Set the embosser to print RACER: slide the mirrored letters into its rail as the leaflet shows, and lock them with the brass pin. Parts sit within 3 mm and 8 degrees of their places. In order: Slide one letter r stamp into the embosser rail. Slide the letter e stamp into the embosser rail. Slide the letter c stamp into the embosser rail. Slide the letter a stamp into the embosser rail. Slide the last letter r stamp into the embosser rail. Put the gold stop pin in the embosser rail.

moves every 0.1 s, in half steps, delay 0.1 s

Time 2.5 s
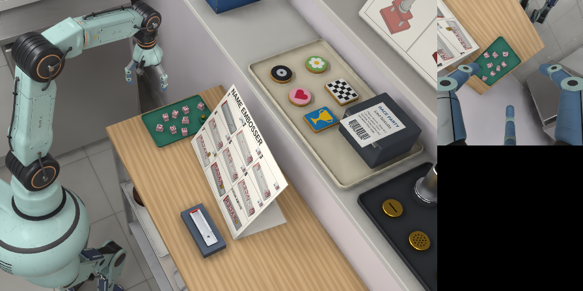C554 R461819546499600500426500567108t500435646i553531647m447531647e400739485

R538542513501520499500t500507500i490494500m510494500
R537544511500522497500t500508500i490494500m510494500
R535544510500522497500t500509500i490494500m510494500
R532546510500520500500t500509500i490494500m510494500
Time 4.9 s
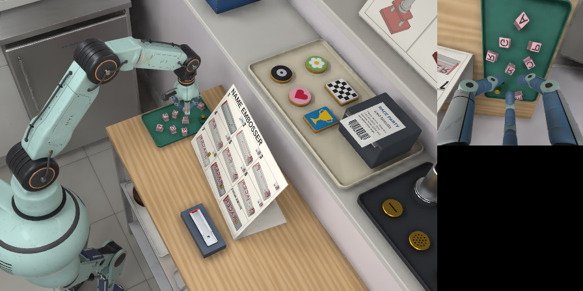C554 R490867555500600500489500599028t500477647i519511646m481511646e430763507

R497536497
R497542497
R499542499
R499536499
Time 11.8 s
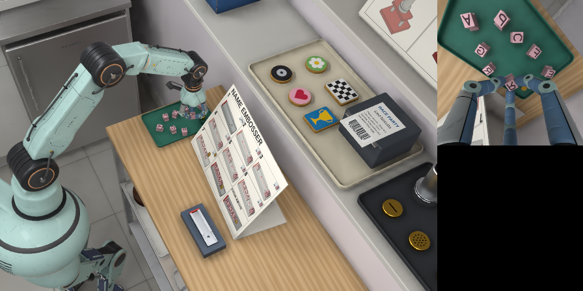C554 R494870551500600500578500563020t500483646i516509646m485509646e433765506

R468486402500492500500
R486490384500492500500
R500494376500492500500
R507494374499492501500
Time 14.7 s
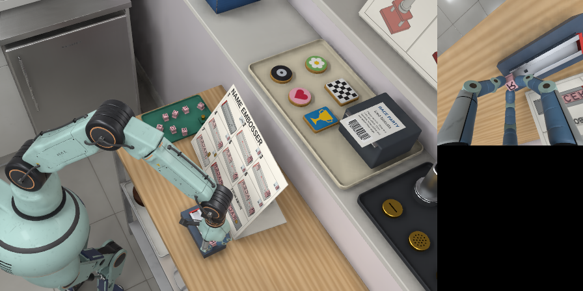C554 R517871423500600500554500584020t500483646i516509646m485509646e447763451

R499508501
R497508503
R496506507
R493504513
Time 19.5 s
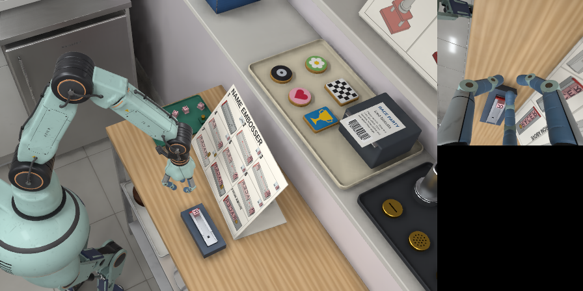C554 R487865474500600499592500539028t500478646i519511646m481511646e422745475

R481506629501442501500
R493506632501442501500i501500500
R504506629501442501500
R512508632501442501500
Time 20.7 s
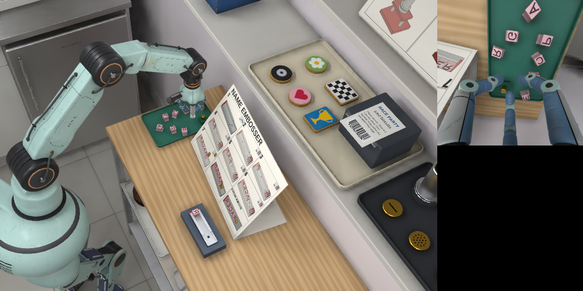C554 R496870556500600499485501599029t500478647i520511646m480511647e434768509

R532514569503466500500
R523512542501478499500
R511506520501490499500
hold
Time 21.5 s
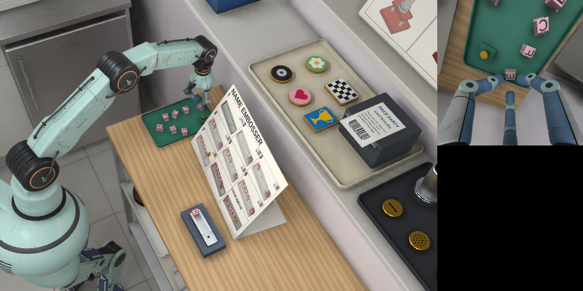C554 R503873573500600500459500591029t500478647i520511646m480511647e441784518

R500522500
R501528499
R500526500
R500520500
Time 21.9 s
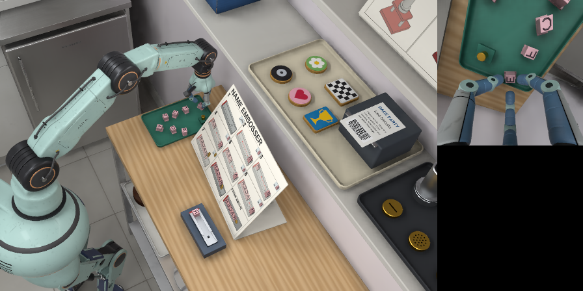C554 R503877573500600500459500591029t500478647i520511646m480511647e442786518

R500514500
hold
hold
Rt500505500i496498500m504498500
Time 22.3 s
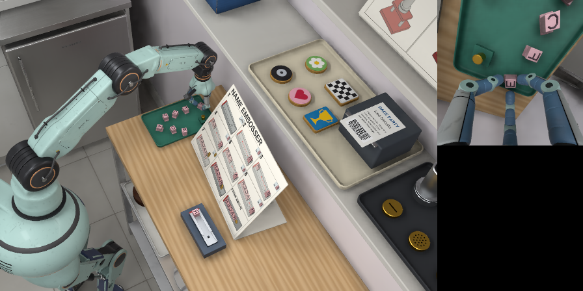C554 R503880573500600500459500591029t500478647i520511646m480511647e442787519

hold
Rt500505500i496498500m504497500
Rt500502499i499499499m502499499
Rt500502498i497498498m502499498
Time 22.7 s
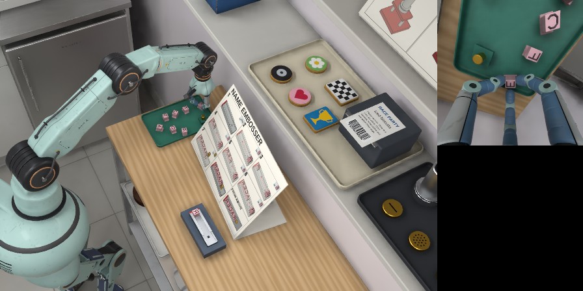C554 R503880573500600500459500591022t500482647i517510647m484509647e442787519

R500494500t500504498i496497498m503498498
R500484500
R500470500m502499500
R499462499i497496499
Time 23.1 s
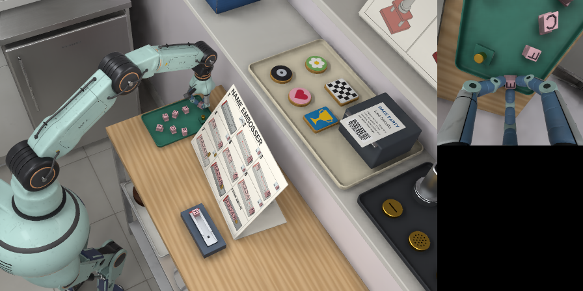C554 R503878573500600500459500591018t500483646i516510646m487508645e442786518

R500464500
R500472500
R500486500
hold
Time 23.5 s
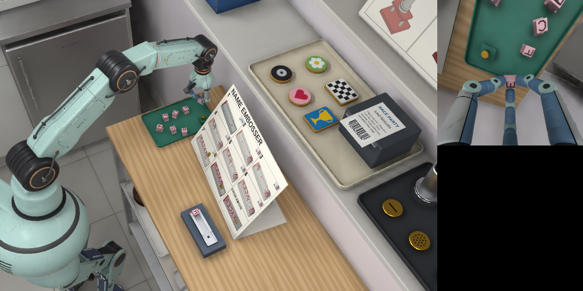C554 R503871572500600500459500591018t500483646i516510647m487508645e441783517

hold
R493496484500504500500
R485494465500512500500
R475490438500524500500
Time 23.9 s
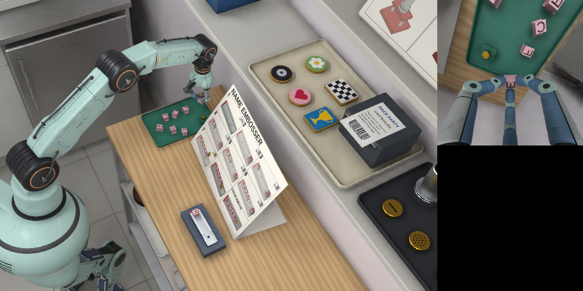C554 R503870571500600500460500592018t500483646i516510647m487508645e440782516

R465490414500534500500
R459490391500540500500
R457492380499546501500
R458492373499548501500
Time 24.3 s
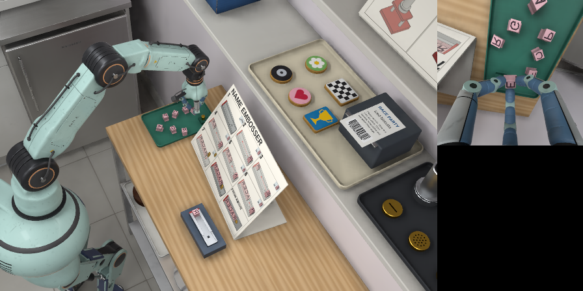C554 R496869554500600501483499598018t500483646i516510647m487508645e434766507

R464492373499546501500
R468494368499548501500t500502499i498495498m501500499
R472496370499548501500
R478496370497546500500
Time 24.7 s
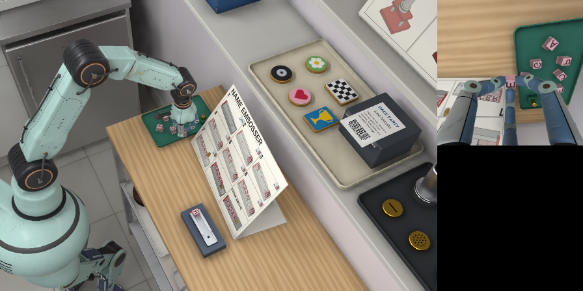C554 R488867529500600501514499599018t500483646i516510647m487508645e425752493

R485496368497546500500
R493496366499548501500i496497498
R502498366499548501500
R510498369499548501500
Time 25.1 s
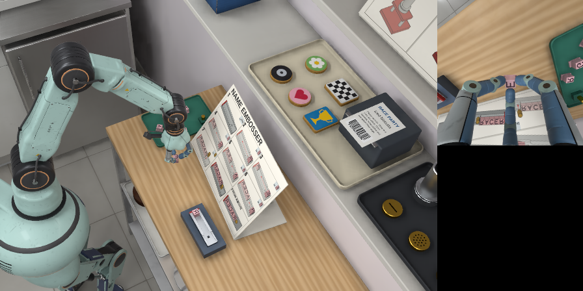C554 R483866497501600501552499586018t500482646i517509646m488508644e420745482

R519500369497548503500
R530500369497546503500
R540502370497546500500
R553504374497548500500
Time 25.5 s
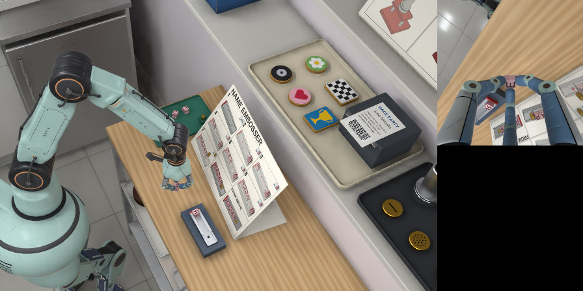C554 R487866468500600501578500562018t500482646i516509646m488508645e423745473

R563504379497548500500
R574506384497548500500
R581508394499546499500
R584510408499542499500
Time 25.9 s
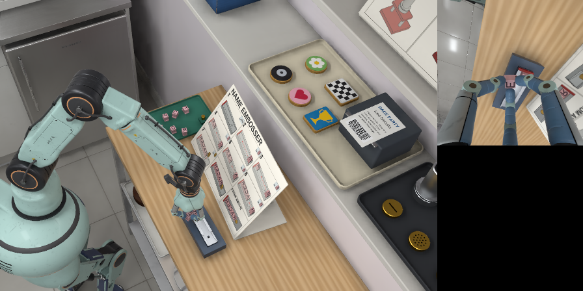C554 R499867442499600500595500530018t500482646i516509646m487508645e434751462

R578510425499538499500
R561510445499528499500
R540510466499518499500
R520506486
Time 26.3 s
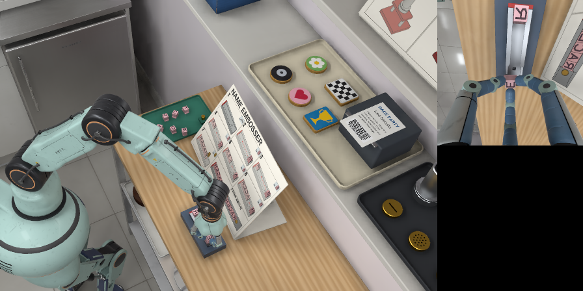C554 R515869426499600501600501503018t500482646i516510646m487508645e445761452

hold
hold
hold
R501506499500502500500
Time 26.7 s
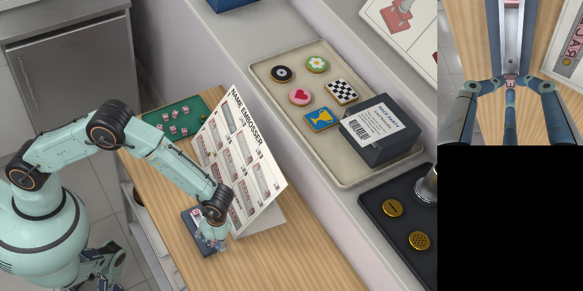C554 R517870424500600500600500500018t500482646i516510646m487508645e447763451

R501512499500506500500
R501512501
R500510503
R496506507
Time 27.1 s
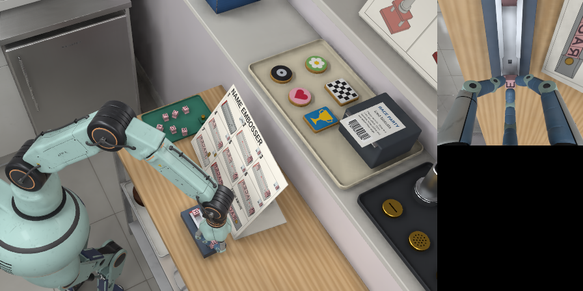C554 R517872424500600500600500497018t500482646i516510646m487508645e448764451

R493502513
R490500518
R489500520t500502500i498497499
R491500514t500501500i499499500
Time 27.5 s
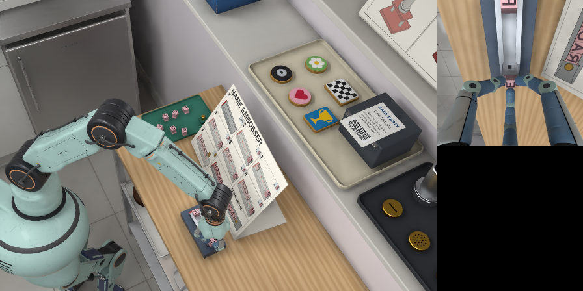C554 R516872426500600500600500497018t500482646i516509646m487508645e447763452

R496500507t500499500i501501500m499501500
Rt500497500i503502500m497502500
Rt500495500i504502500m495503501
hold
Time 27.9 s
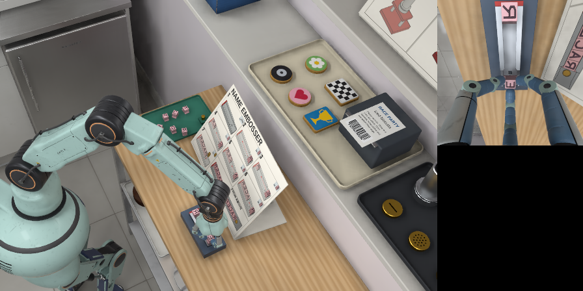C554 R515872428500600500600500497021t500481647i517511646m487508644e446762453

R500500500t500497500m496502501
R499500501t500498500m496502501
R499502504500498500500i501500500
R497504508500496500500m497501501
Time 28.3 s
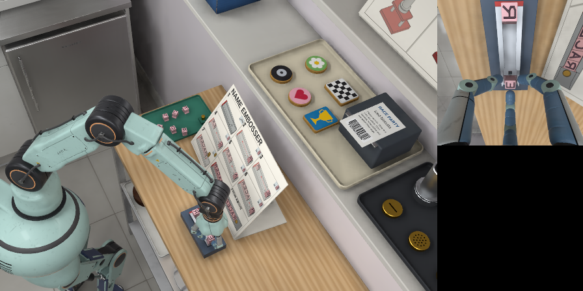C554 R515872428500600500600500497030t500477647i520512647m482511646e446762453

R494504514
R490502518
R484500527
R480500534
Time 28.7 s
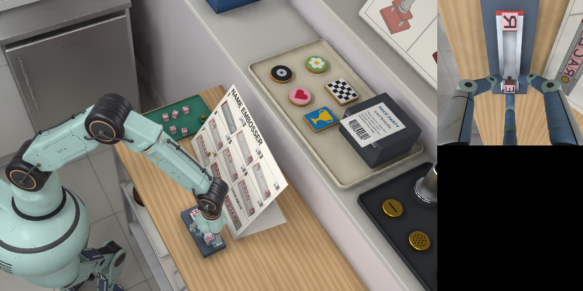C554 R513873431500600500600500499032t500476647i521512647m479512646e446761455

R474500542
R472500551
R473500549
R474500542
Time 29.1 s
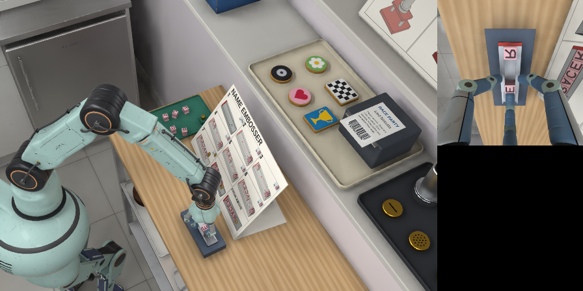C554 R508873440500600500600500499032t500476647i521512647m479512646e442757460

R480500531
R487500524
R493500516
R497500508
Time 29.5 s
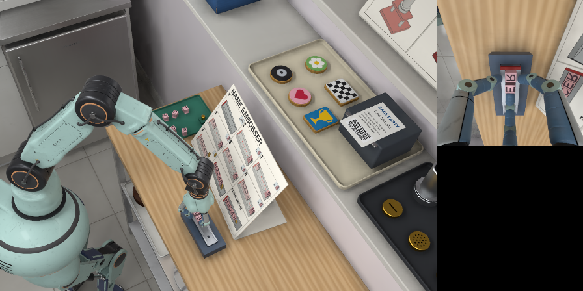C554 R504873448500600500600500499032t500476647i521512646m479512646e439755464

R497500503
hold
R500500500
hold
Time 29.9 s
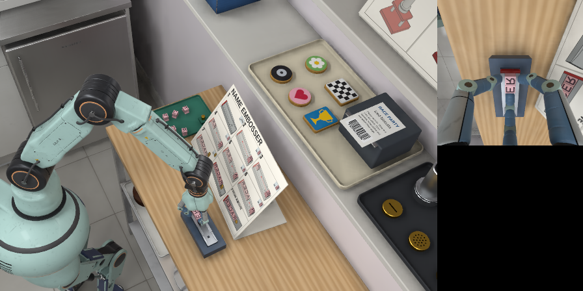C554 R503873449500600500600500499032t500476647i521512646m479512646e438754464

R500498500t500501500i499500500m501500500
R500490497t500504499i496498499m504498499
R503480497500498500500
R500472508500492500500
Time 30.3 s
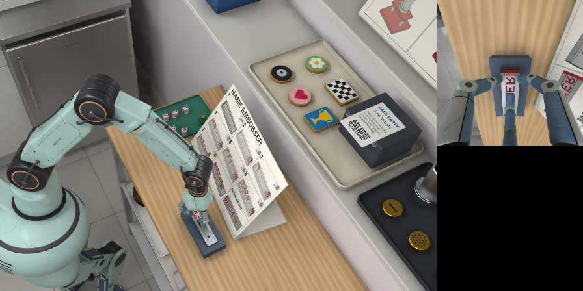C554 R503872449500600500600500499031t500477647i520512646m480512646e438754464

R496468527500484500500t500499501i501501501m499500501
R489474559500472500500t500498501i502501501
R480486590500462500500
R474494613500452500500
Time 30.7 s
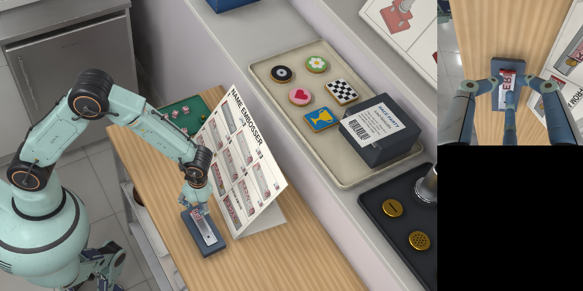C554 R502866455500600500599500511027t500478647i518511646m481511647e434751467

R473498623500446500500
R470502626501444501500
R471502627501444501500
R470504629501442501500
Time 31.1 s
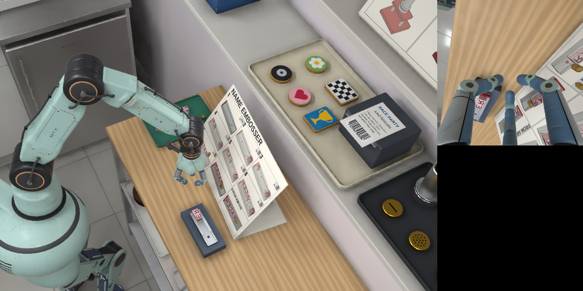C554 R497865481500600499588500548029t500478647i519511647m481511647e428749477

R471506627501444501500
R471508627503444500500
R471508627503444500500
R471510627501444501500
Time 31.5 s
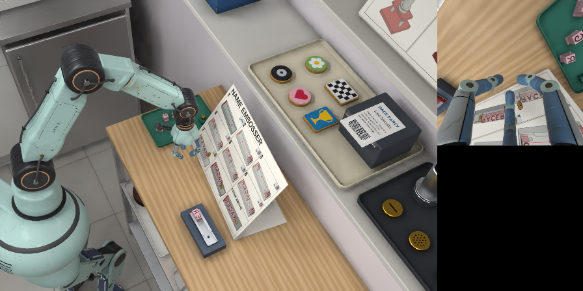C554 R490867509500600499560500580029t500478647i519511647m481511647e425750487

R471514627501444501500
R470514629503444500500
R470516626503444500500
R474518616503448500500
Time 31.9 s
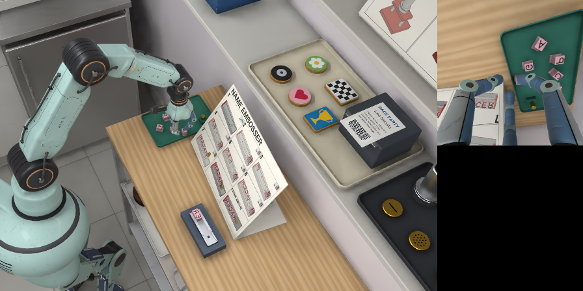C554 R484869537500600499521501598029t500478647i519511647m481511647e425755498

R477518602501456501500
R484514572500468500500
R491512545501478499500
R496508521
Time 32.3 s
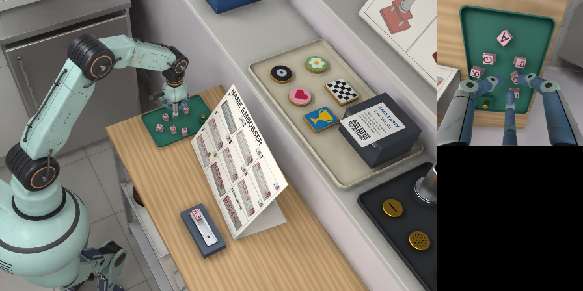C554 R479873558500600499488501599029t500478647i519511647m481511647e426762509

hold
hold
hold
R501510501
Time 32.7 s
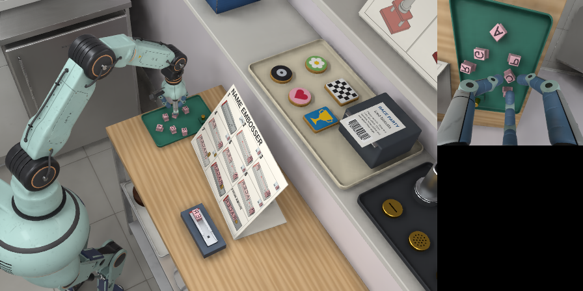C554 R478874561500600500484500599029t500478647i519511647m481511647e426763510

R503522503
R503528503
R501526501
R500520500
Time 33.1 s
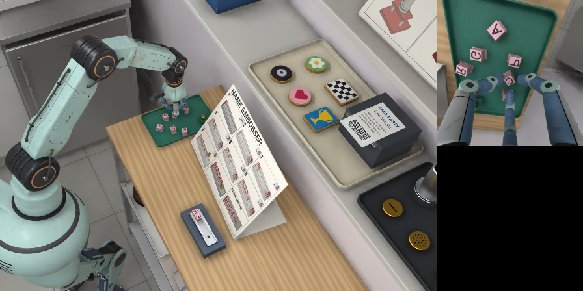C554 R478877561500600500484500599029t500478647i519511647m481511647e427765512

R500512500
hold
hold
R500500500t500506500i496497500m505498500
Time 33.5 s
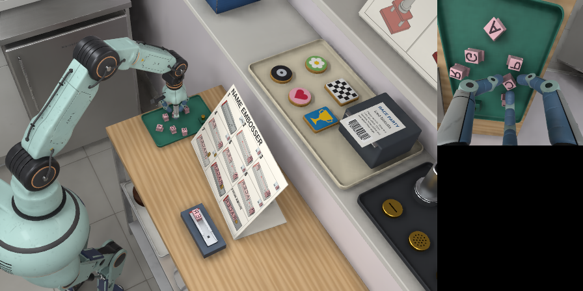C554 R479880561500600500484500599029t500478647i519511647m481511647e428766513

hold
Ri496497500m505497500
Rt500503499i497499499m503498499
Ri497499498m504497497
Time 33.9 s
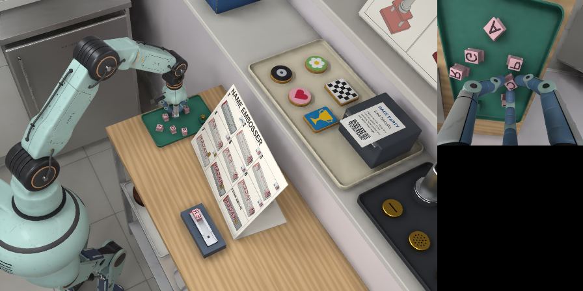C554 R479880561500600500484500599021t500482647i516509647m484510647e428766513

R500494500
R500484500i498499499m503497498
R500470500
R500462500
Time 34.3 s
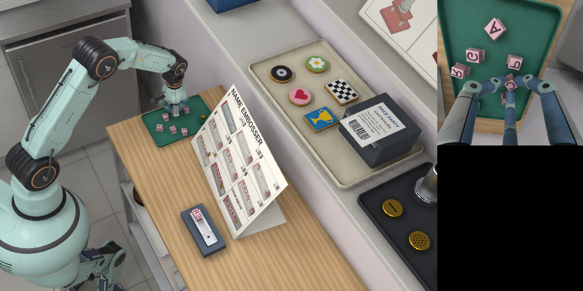C554 R479879561500600500484500599019t500482647i515508646m485509646e428765512

R500464500
R500472500
R499486499
hold
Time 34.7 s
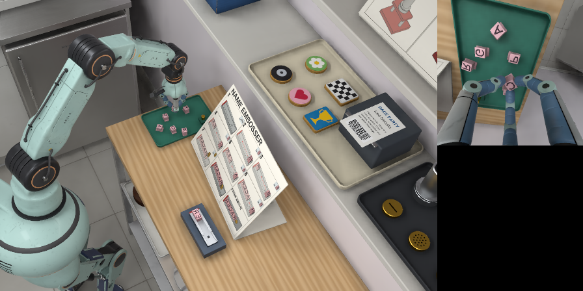C554 R479871561500600500484500599020t500482647i515508646m484509646e426762510

R500500500
hold
R501500499
R504496484500512500500
R509492466500528500500
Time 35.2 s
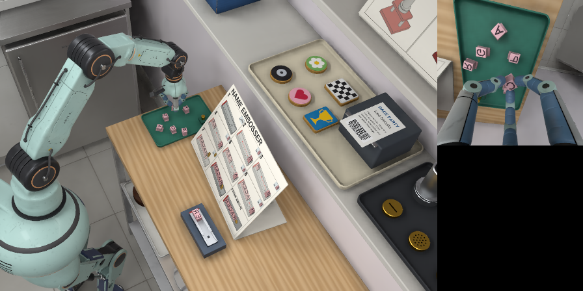C554 R479871561500600500484500599020t500482647i515508646m484509646e426762510

R519490439500550500500
R526490412500570500500
R531490393500586500500
R534490381499598501500
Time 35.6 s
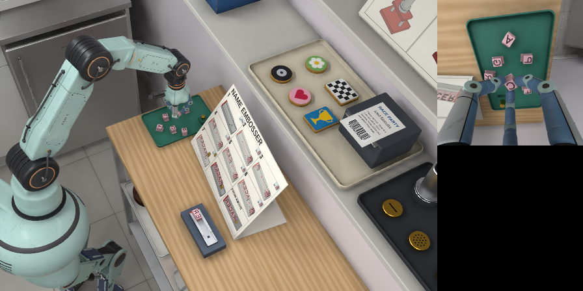C554 R482869549500600500519500598020t500482647i515508646m484509646e426758504

R536492377499600501500
R536494377500600500500
R536496377500602500500
R536494377497602500500
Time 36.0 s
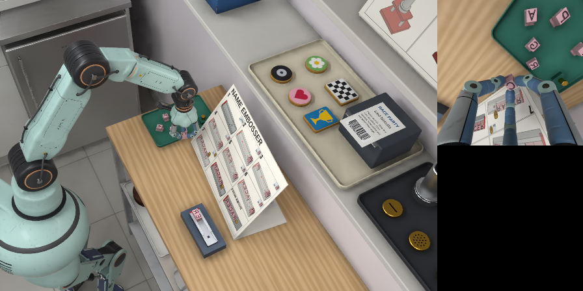C554 R490867522500600501581500559020t500482647i515508646m484509646e427753492

R536496377497600500500t500503498i499499500m502498499
R536498377499598499500
R536500374500600500500
R536500377499600501500
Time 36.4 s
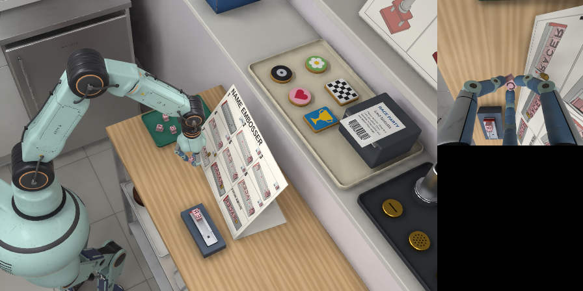C554 R498866495500600501599500486020t500483646i515508646m484509646e429751482

R536502377497602500500
R534502378497600500500
R536504377499600499500
R536504377499600499500
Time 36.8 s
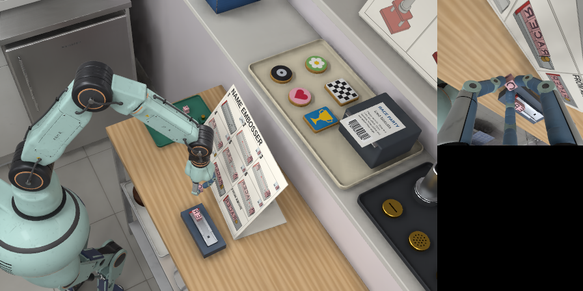C554 R505867468500600501562501421020t500483646i515508646m484509646e435753472

R536506377497602500500
R537508378497600500500
R533510388499592499500
R529510404499578499500
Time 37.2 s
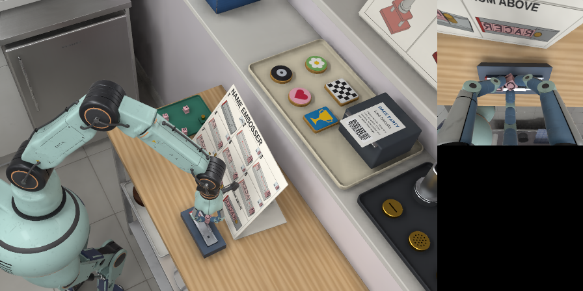C554 R513868441499600500490500400020t500483646i515508646m484509646e443758460

R520508429499558499500
R514508455499538499500
R507504482499518499500
R501502496
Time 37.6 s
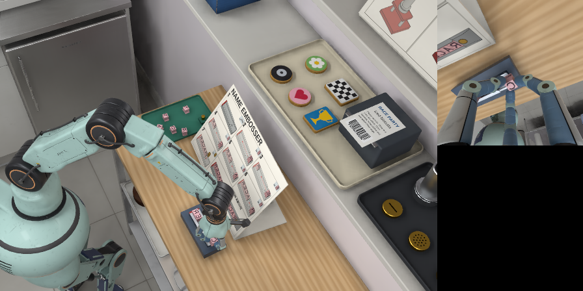C554 R517870425500600500447500415020t500483646i515508646m484509646e447763451

hold
hold
R503504497500502500500
R503510494500504500500
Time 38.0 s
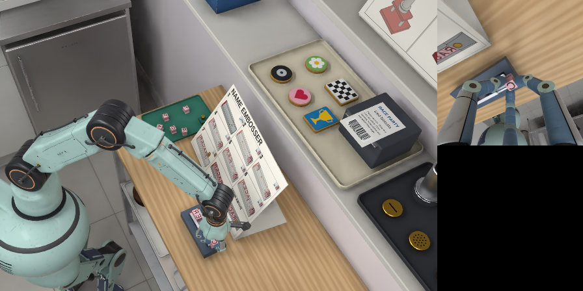C554 R517870424500600500445500416020t500483646i515508646m484509646e447763451

R501512496500504500500
R499510501
R494506508
R491502514
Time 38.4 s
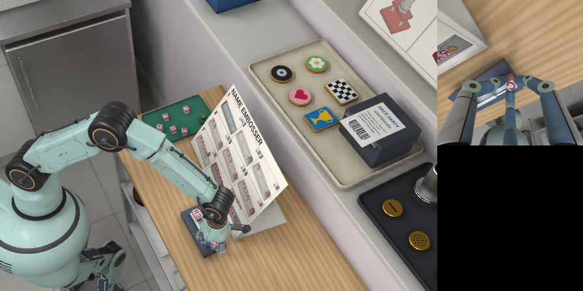C554 R518872424500600500443500418020t500483646i515508646m484509646e448764451

R490500518i498499499m502497499
R489500520t500502499m502498499
R491500514t500501500i499500500m501499500
R496500507t500499500i501501500m499501500
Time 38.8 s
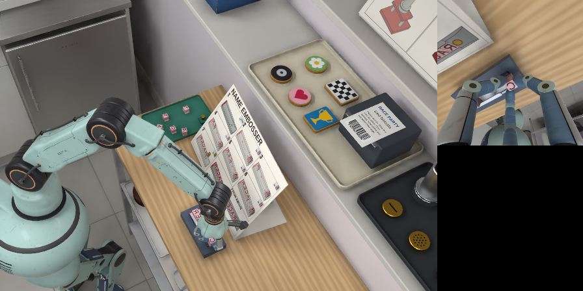C554 R516873427501600500443500418020t500483646i515508646m484509646e447762453

Rt500497500i503502500m497502500
R500500500t500495500i505503500m495503500
Rt500494500i505503500
Rt500496500m497501500
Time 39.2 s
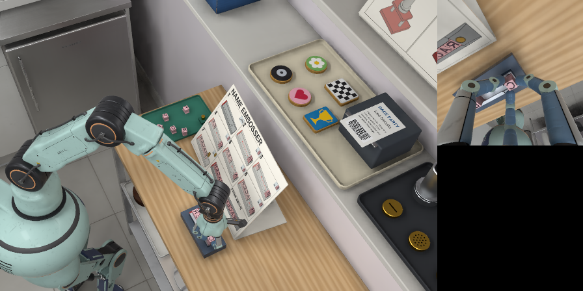C554 R515873428500600500443500418024t500481646i517510646m483511647e446762453

R500500500500498500500
R497500503500492500500
R496502507500486500500
R493502513500488500500
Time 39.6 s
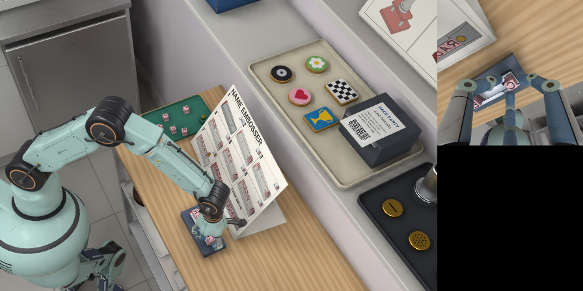C554 R515873428500600500445500416033t500476646i521512646m479512647e446762453

R489500520
R483500531
R477500540
R473500544
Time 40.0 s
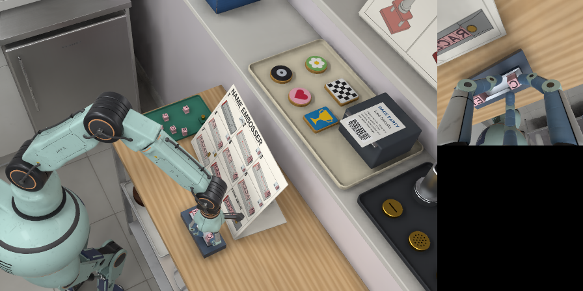C554 R512873433501600500450500414033t500476646i521512646m479512647e445760456

R473500547
R477500540
R483500528
R491500517
